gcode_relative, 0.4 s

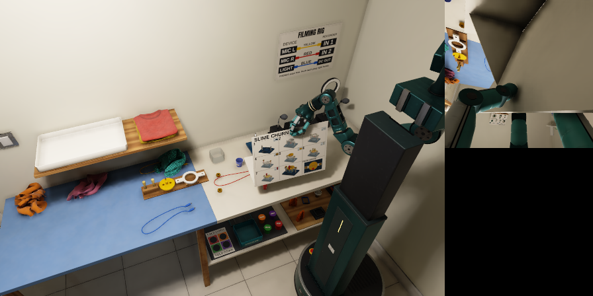R -246 412 1181, -64 -20 -74, 0 -97 26, 0, tips 0 -11 152, 6 4 152, -4 2 151. Base. Camera -983 -598 2196, 24 69 -68, 93 -35 -2

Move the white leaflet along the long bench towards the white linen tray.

G91 G1 X0.0 Y0.0 Z0.0 A0.0 B0.0 C0.0 S28.5
M100 (base) -9.5 0.0 0.0
